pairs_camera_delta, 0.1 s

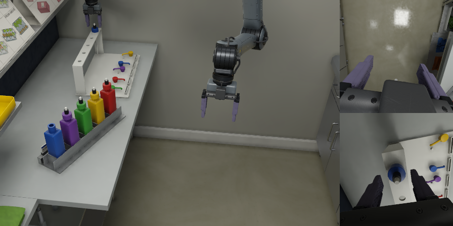R -432 -508 2281, -1 80 60, 100 5 -6, 58. L 168 7 1373, -5 89 45, -98 -13 16, 94. Base. Camera 1183, 1 -80 -60

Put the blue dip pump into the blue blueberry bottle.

R: position x=+1 y=+17 z=+13 rotation rx=+0.4 ry=-0.4 rz=+0.4 | L: position x=+0 y=+0 z=+0 | base forward=+0 left=+0 turn_left=+0.0
